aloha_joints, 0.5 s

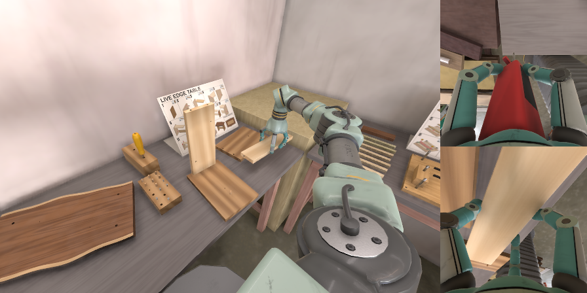R joints 70 75 -70 51 -126 106 -55, 397 -701 942, -1 3 -100, -100 6 1, 76, tips 0 -61 146, 30 23 145, -32 23 146. L joints 140 70 -116 105 -120 135 -77, 385 429 1190, 1 0 -100, 50 -87 0, 39, tips 0 25 145, 22 -16 146, -29 -12 145. Torso joints 407. Base. Head -44 38. Camera 88 -61 1455, 57 -55 -61, -69 -72 0
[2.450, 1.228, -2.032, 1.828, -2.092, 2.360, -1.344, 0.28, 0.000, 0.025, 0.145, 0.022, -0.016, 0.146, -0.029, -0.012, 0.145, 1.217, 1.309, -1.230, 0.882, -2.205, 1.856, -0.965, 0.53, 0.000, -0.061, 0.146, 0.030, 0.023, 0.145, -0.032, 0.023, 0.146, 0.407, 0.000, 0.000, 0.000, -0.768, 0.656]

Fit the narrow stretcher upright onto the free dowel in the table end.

[2.452, 1.228, -2.032, 1.827, -2.092, 2.363, -1.346, 0.17, -0.001, -0.008, 0.125, -0.018, 0.007, 0.115, 0.015, 0.012, 0.112, 1.363, 1.212, -1.304, 0.688, -2.298, 2.193, -0.839, 0.43, 0.000, -0.027, 0.142, 0.026, -0.001, 0.140, -0.030, 0.002, 0.142, 0.407, 0.000, 0.000, 0.000, -0.767, 0.656]
